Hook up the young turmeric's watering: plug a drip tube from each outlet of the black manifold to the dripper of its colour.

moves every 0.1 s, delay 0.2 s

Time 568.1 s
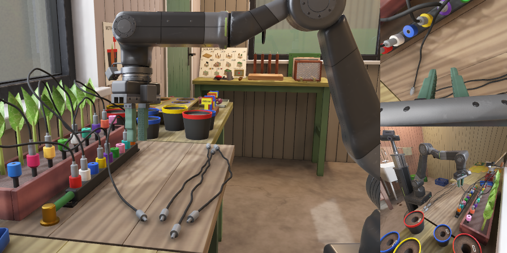C512 R469554444511596475564512575024e553484436

R501510449485513478500
R502516453486511480500
R504522458488509484500
R504526470493506490500
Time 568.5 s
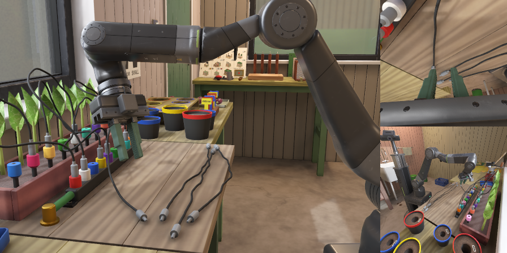C512 R470558425531584454579505562024e541492434

R505524485497502496500
R503515494
R501505498499500500500
hold
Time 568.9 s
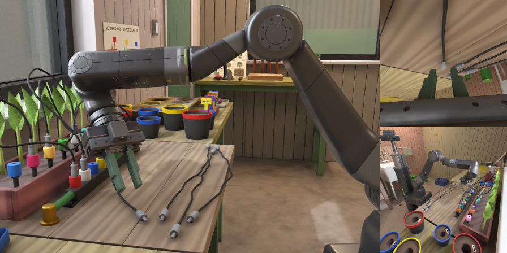C512 R471568414537575445583500556024e537495432

hold
R501499500
hold
R501499501
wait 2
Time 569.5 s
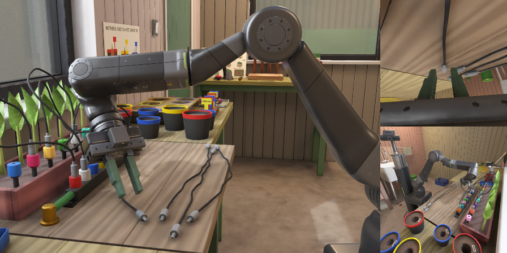C512 R471569414537574445583500556024e537495432

hold
R504501495498502499500
R507502491496504498500
R509503488495505496500
R510504488494505496500
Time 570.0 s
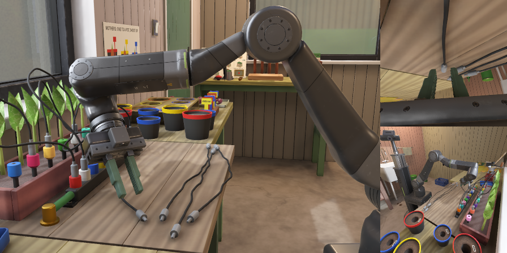C512 R472569413537572441584500554024e538495432

R509505488493505496500
R508504489494504497500
R506507492497502498500
R504509495499501499500
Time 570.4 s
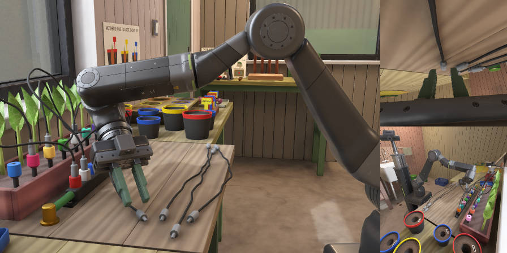C512 R476571407536564433588500548024e539494433

R502508498
R501505500
R501503500
hold
